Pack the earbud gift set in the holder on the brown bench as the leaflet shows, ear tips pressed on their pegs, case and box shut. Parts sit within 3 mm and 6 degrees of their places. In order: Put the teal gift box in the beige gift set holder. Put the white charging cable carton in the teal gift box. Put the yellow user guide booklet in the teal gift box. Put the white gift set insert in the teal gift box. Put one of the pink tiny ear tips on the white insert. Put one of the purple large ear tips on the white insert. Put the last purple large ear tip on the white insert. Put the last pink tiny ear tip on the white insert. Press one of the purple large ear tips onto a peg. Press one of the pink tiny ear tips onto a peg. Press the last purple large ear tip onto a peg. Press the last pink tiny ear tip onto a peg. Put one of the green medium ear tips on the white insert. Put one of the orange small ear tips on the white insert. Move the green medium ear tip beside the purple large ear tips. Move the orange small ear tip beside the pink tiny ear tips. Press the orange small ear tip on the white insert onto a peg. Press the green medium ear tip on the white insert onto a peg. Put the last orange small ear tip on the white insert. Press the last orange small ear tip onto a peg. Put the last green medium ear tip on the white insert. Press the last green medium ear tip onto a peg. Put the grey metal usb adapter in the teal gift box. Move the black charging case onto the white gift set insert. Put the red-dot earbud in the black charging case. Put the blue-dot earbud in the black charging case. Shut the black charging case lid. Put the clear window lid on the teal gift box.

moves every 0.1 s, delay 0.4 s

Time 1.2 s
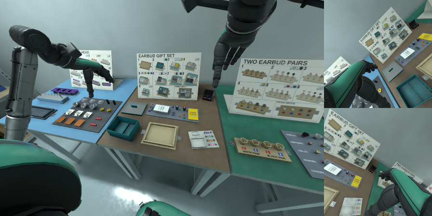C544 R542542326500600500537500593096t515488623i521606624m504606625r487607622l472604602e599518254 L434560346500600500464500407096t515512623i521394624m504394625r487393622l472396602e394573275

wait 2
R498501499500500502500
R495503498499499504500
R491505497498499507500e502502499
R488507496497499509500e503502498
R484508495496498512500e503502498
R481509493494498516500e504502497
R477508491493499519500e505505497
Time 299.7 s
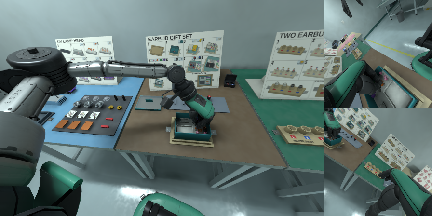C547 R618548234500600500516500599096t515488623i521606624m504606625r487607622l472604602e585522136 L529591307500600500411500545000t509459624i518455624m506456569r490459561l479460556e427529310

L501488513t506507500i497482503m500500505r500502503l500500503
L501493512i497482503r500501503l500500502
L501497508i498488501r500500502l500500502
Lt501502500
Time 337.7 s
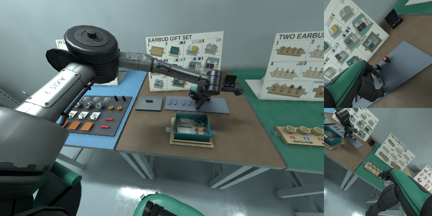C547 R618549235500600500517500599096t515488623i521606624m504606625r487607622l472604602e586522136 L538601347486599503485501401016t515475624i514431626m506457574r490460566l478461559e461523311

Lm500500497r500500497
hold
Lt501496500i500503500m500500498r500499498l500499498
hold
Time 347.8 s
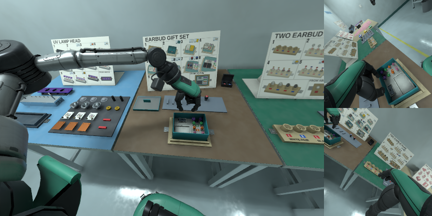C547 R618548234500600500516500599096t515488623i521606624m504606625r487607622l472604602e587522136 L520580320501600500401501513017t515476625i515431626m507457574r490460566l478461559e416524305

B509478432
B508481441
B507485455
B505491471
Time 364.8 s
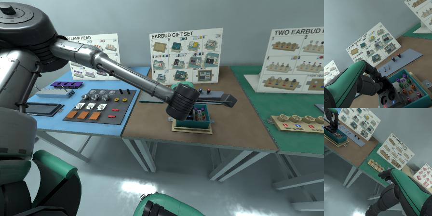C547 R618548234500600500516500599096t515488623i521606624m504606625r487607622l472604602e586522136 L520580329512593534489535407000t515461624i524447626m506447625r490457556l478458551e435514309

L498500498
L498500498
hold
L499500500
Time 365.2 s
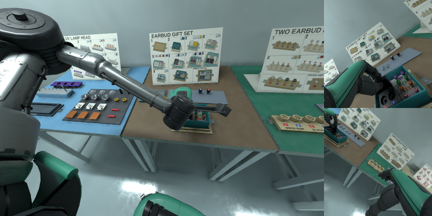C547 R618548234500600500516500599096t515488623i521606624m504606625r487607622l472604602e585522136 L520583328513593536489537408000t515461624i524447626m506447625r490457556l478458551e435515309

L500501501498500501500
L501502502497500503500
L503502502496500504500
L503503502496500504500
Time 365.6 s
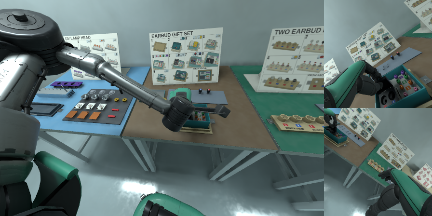C547 R618548234500600500517500599096t515488623i521606624m504606625r487607622l472604602e585522136 L519583327513593536489537408000t516461624i524447626m506447625r490457556l478458551e435515309

L503503502496499504500
L502503502496500504500
L502502502497500503500
L501502502
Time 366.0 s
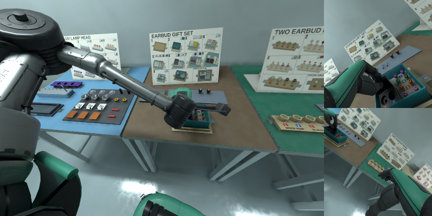C547 R618548234500600500516500599096t515488623i521606624m504606625r487607622l472604602e585522136 L520584328509594531488532406000t516461624i524447626m506447625r490457556l478458551e436515310

L501502501499500501500
L501502501499500501500
L501501501499500501500
L501501500
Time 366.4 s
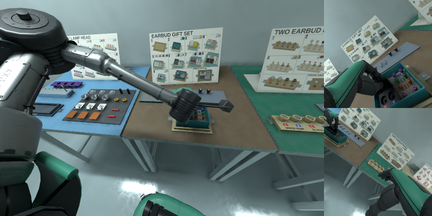C547 R618548234500600500516500599096t515488623i521606624m504606625r487607622l472604602e585522136 L520586329505596527487528405000t516461624i524447626m506447625r490457556l478458551e437515310

hold
hold
Lt501493498i499505498m500503499
Lt500498499i500502499m500501499
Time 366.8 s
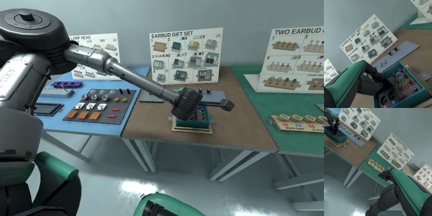C547 R618548234500600500516500599096t515488623i521606624m504606625r487607622l472604602e586522136 L521586329504597526487526404000t515461624i524447626m506447625r490457556l478458551e438515310

Lt500501500i500499500m500499500
L500501500t500501500i500499500m500499500
Lt500502500i499498500m500498500
Lt500503500i500497500m500498500
Lt500506500i500493500m500494500r500501501l500501501
Lt500511500i500488500m500489500r500501502l501503503
Lt500515500i500485500m500485500r500502506l500501504
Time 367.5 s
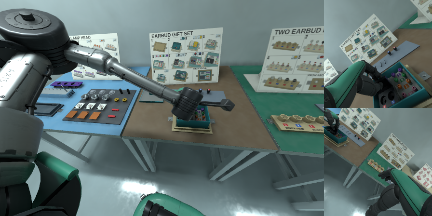C547 R618548234500600500516500599096t515488623i521606624m504606625r487607622l472604602e585522136 L521587329503597526486526404002t515462624i524446626m507445625r490457556l478458551e438515310

Lt500511500i500488500m500488500r500501504l500501503
Ll501500506
Lr500500502
hold
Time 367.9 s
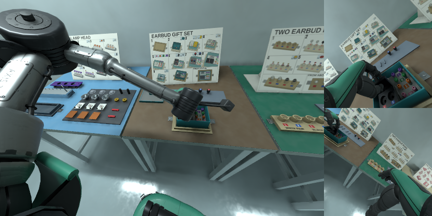C547 R618548234500600500516500599096t515488623i521606624m504606625r487607622l472604602e585522136 L521587329504597526486526404015t515469624i524438626m507439625r490458557l478460552e438515310

Lr500500502
Lr500500502l500500501
Lr500500502
Lr500500502
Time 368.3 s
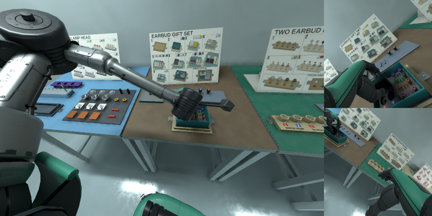C547 R618548234500600500516500599096t515488623i521606624m504606625r487607622l472604602e585522136 L521587329504597526486526404038t515479624i524427626m507427625r490459562l479461559e438515310

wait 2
L500495500
L500489500e499491498
L500483500
L500481500
L500484500
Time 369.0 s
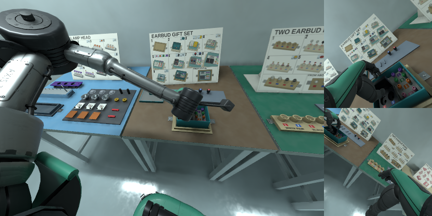C547 R618548234500600500516500599096t515488623i521606624m504606625r487607622l472604602e585522136 L521587329503597526486526404038t515480624i524427626m507427625r490459565l479461560e438515310

L500488500
L500493500
hold
hold
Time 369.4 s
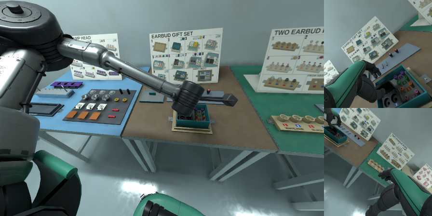C547 R618548234500600500517500599096t515488623i521606624m504606625r487607622l472604602e586522136 L521581329504597526486526404038t515480624i524427626m507427625r490459565l479461560e437512309

hold
hold
hold
hold
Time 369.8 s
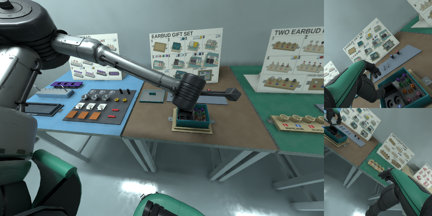C547 R618548234500600500516500599096t515488623i521606624m504606625r487607622l472604602e586522136 L521578329504597526486526404038t515480624i524427626m507427625r490459565l479461560e436511308

Lt500501500i500498500m500501500
Lt500508502i499491502m499508496
Lt500519501i496479501m498522480
Lt500527499i495474498m499527461
Lt500524497i494479496m501518457
Li495489497m501506473
Lm501502492
Lm500500497
Lm500500498
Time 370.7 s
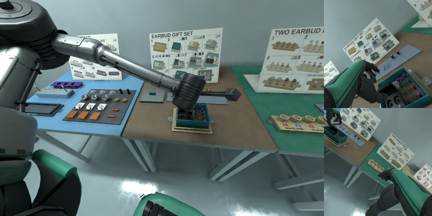C547 R618548234500600500516500599096t515488623i521606624m504606625r487607622l472604602e585522136 L521578329504597526486526404055t515498626i520406627m505450602r490459565l479461560e436511308

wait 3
L503499503500502501500t501493502i500508502
L506499507499503502500t501487502i500514502
L511500512498506503500t500485501i500516501
L516500516497508504500t500489500i500512500
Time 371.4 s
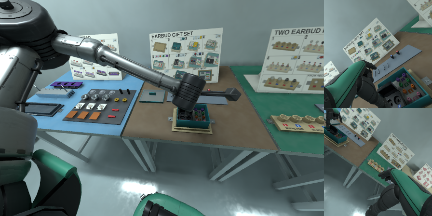C547 R618548234500600500517500599096t515488623i521606624m504606625r487607622l472604602e585522136 L521578329504597526486526404072t515512623i515394624m506457575r490459565l479461560e436511308

L521500521497511506500t500491500i500511500e513499501
L525500525497513508500t500489500i500512500e516497501
L527500527497514508500t500489500i500511500e520498501
L527500527497515508500t500491500i500512500
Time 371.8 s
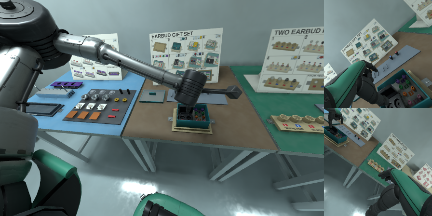C547 R618548234500600500517500599096t515488623i521606624m504606625r487607622l472604602e586522136 L523578332502597524482524405052t515500625i515409626m506457575r490459565l479461560e437511309

L527500528498515509500t500491500i500506500
L528500528499515509500t500491500i500505500
L529500527499515509500t500499499i500505499m500500499
L528500527500516509500t500495498i500509498m500500497r500500498l500500498
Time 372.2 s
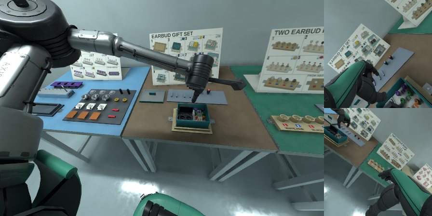C547 R618548234500600500516500599096t515488623i521606624m504606625r487607622l472604602e585522136 L534578342494598519461515409030t515486625i515425626m506457575r490459565l479461560e446511309

L528501527501516509500t500499500i500501500m500499500r500501501l501500500e532510498
L528501527501516508500t500495500i500502500r500501500l500500499e534510496
L527501526501516508500t501492499i501505499m500500498r500500498l500500498
L525504525502515508500t499500500i500498500m500500501r500500501l500500501
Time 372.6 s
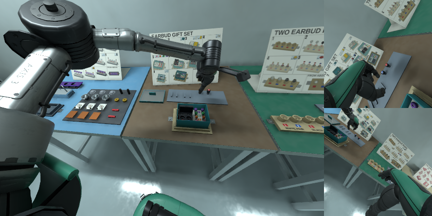C547 R618548234500600500517500599096t515488623i521606624m504606625r487607622l472604602e586522136 L543578352486597519444507418019t515478625i515431625m506457574r490459565l479461560e454513310

L519512519502511506500t499502501i499495501
L512522512502507504500r500500502
L506523505
L502518502501502500500
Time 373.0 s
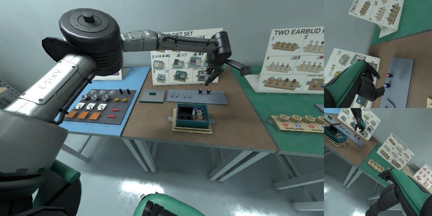C547 R618548234500600500517500599096t515488623i521606624m504606625r487607622l472604602e585522136 L554579363477595523426499432012t516473624i516436625m506456573r490460564l479461558e468518308

L500509500
hold
hold
hold
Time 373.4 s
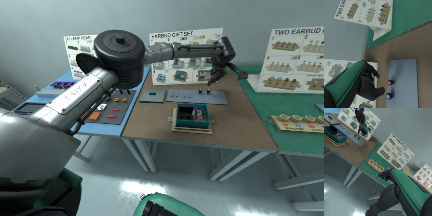C547 R618548234500600500517500599096t515488623i521606624m504606625r487607622l472604602e585522136 L560586369474593527419494441016t515475625i515432626m506456574r490460566l479461560e477526306

hold
hold
hold
L498504500
L497510499
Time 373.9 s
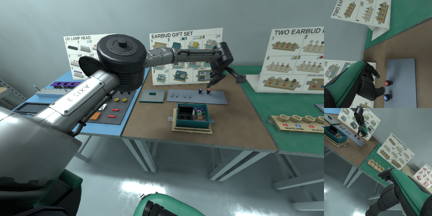C547 R618548234500600500517500599096t515488623i521606624m504606625r487607622l472604602e585522136 L560588369474593528419495442016t515475625i515432626m506456574r490460566l479461560e477527306

L497515499
L498515500
L499514500
L500511499
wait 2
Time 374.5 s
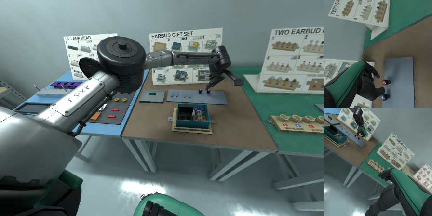C547 R618548234500600500516500599096t515488623i521606624m504606625r487607622l472604602e586522136 L559592369474593528419495442016t515475625i515432626m506456574r490460566l479461560e477529307

L499500500
hold
Lt500494500i500504500
Lt500492500i500509500
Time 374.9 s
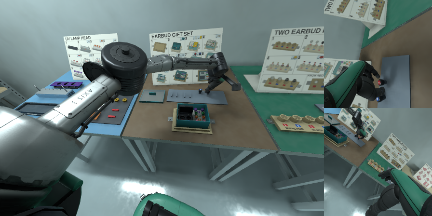C547 R618548234500600500516500599096t515488623i521606624m504606625r487607622l472604602e585522136 L559596369474593528419495442016t515475625i515432626m506456574r490460566l479461560e477531307

Li500507500
Lt500494500i500507500
Lt501497499i501504499
Lt501495498i501506498m500500498r500499498l500500498
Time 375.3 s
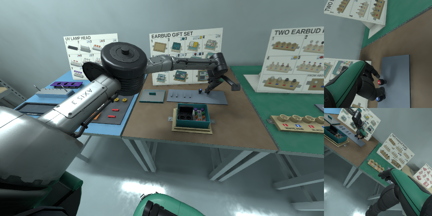C547 R618548234500600500516500599096t515488623i521606624m504606625r487607622l472604602e585522136 L559596369474593528419495442014t515474625i515432626m506456574r490460566l479461560e477531307

Lm500500497r500500497
Lm500500497r500500497l501500497
Lm500500497r500500497
Lt500495499m500500497l500499498
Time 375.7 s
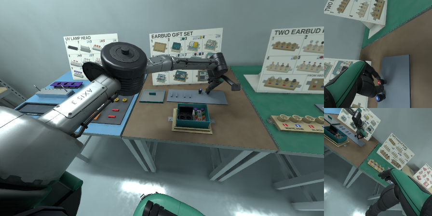C547 R618548234500600500517500599096t515488623i521606624m504606625r487607622l472604602e585522136 L559596369474593528419495442006t515469625i515439626m506456574r490460566l479461560e477531307

hold
L500499500
L500494500
L500489500e500491499
L500483500
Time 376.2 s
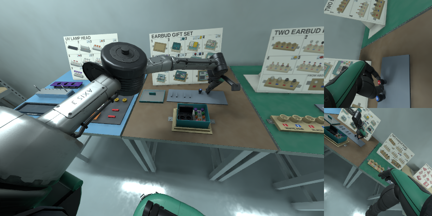C547 R618548234500600500516500599096t515488623i521606624m504606625r487607622l472604602e585522136 L559596369474593528419495442006t515469625i515439626m506456570r490460562l479460556e477531307

L500479500
L499471499
L497464497
L488466486
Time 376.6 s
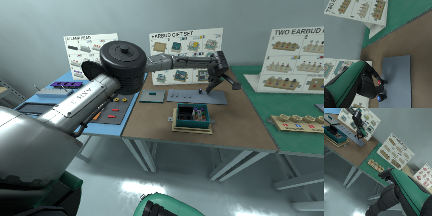C547 R618548234500600500516500599096t515488623i521606624m504606625r487607622l472604602e585522136 L559594369474593527419495442006t515469625i516439626m506456569r490460561l478460556e477530307

L477474474e465469505
L467485464500499500500
L462494459
L461499456
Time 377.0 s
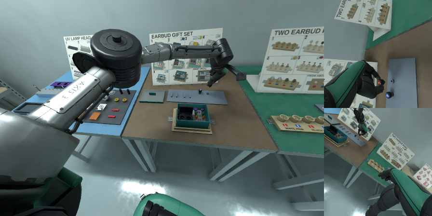C547 R618548234500600500516500599096t515488623i521606624m504606625r487607622l472604602e585522136 L558581368475593528419495442006t515469625i516439626m506456569r490460561l478460556e472522308

L462500456e458485498
L462501456499499501500e462487496
L461501456e465488494
L461500456
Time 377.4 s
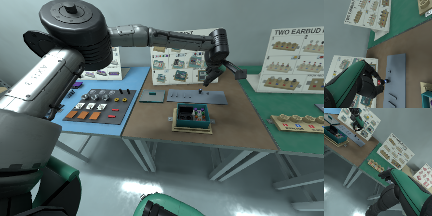C547 R618548234500600500516500599096t515488623i521606624m504606625r487607622l472604602e586522136 L547576356475593528419496441006t515469625i516439626m506456569r490460561l478460556e458513309

L462501458
L467506463498499501500
L474510470e482499495
L485514482
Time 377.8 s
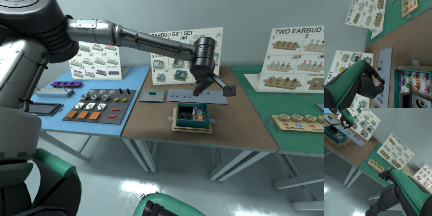C547 R618548234500600500517500599096t515488623i521606624m504606625r487607622l472604602e585522136 L530576336475593528419496441006t515469625i516439626m506456569r490460561l478460556e438506307

L494515492
L498511498
hold
L500500500
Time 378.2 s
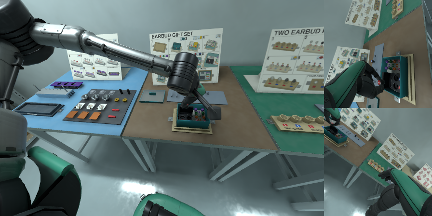C547 R618548234500600500516500599096t515488623i521606624m504606625r487607622l472604602e586522136 L519578323475593527420496440006t515469625i516439626m506456569r490460561l478460556e430507306

hold
hold
hold
hold
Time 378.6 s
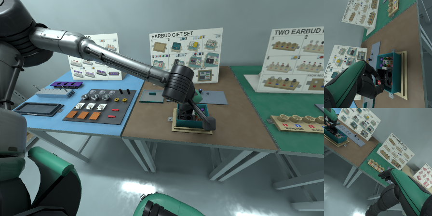C547 R618548234500600500516500599096t515488623i521606624m504606625r487607622l472604602e586522136 L517582321474593527420495440006t515469625i516439626m506456569r490460561l478460556e430508306

L499505500
L499510499
L499513499500499500500
L500513499
L500512500
L500510500
L500508500
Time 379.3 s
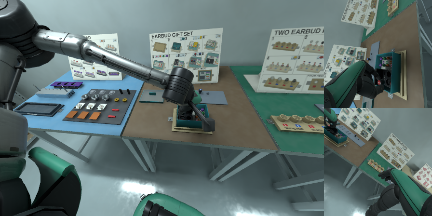C547 R618548234500600500517500599096t515488623i521606624m504606625r487607622l472604602e586522136 L517584321474593527420495440006t515469625i516439626m506456569r490460561l478460556e430509306

L500506499
L500503500
hold
hold
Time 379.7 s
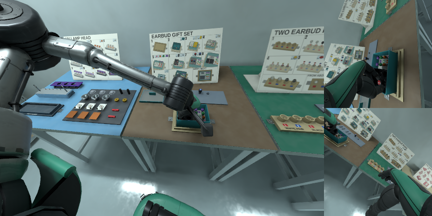C547 R618548234500600500517500599096t515488623i521606624m504606625r487607622l472604602e585522136 L517589321474593526421495439006t515469625i516439626m506456569r490460561l478460556e432511308

hold
Lt501497499i500502499
Lt499500500i500501500
Lt500501500i500499500
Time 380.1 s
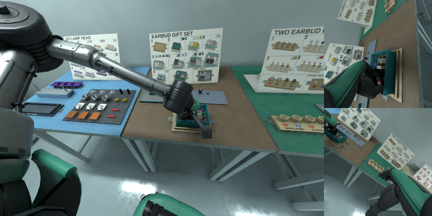C547 R618548234500600500517500599096t515488623i521606624m504606625r487607622l472604602e586522136 L517591321474593527421495439006t515469625i516439626m506456569r490460561l478460556e432512308

Lt500502500i500498500
Lt501502500i500497500
Lt500503500i499496500
Lt500502500i499496500
Li499496500
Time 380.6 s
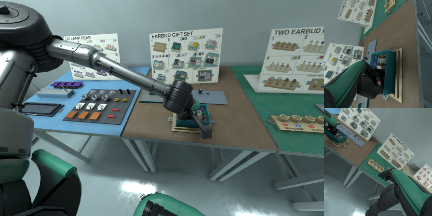C547 R618548234500600500516500599096t515488623i521606624m504606625r487607622l472604602e586522136 L517591321474593527421495439008t514470625i516439626m506456569r490460561l478460556e432512308

hold
hold
Li500497501
hold
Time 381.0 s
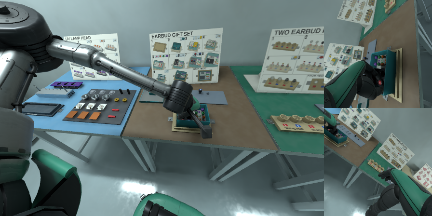C547 R618548234500600500516500599096t515488623i521606624m504606625r487607622l472604602e586522136 L517591321474593527421495439012t515472625i515435625m506456569r490460561l478460556e432512308

Lt500502500
L500498500
L500493499
L501486499i499498500e499489496
L502478498t499501500i499501500e497487495
L502476498t500499500i500501500m500500502r500500502l500500501e497489495
L501479499i500502500l500500502e497493496
L500487500m500500502r500500502e497494497
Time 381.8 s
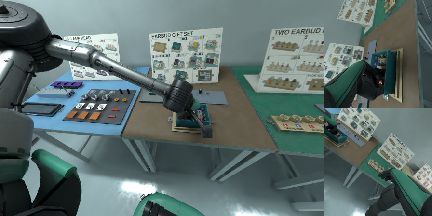C547 R618548234500600500516500599096t515488623i521606624m504606625r487607622l472604602e585522136 L517589320474593526421495439014t515473624i515433626m506456569r490460561l478460556e431510307

L500494500t500499500m500500502r500500502l500500502
Lm500500502r500500502
Lm500500502r500500502
Lm500500502l501501501
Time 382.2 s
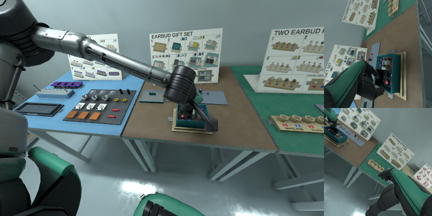C547 R618548234500600500517500599096t515488623i521606624m504606625r487607622l472604602e586522136 L517580320474593527421495439013t515473624i515434626m506456570r490460563l478460557e430507306

hold
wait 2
L504500506500501500500t500503500i500497500
L508500513
L513500522500502500500
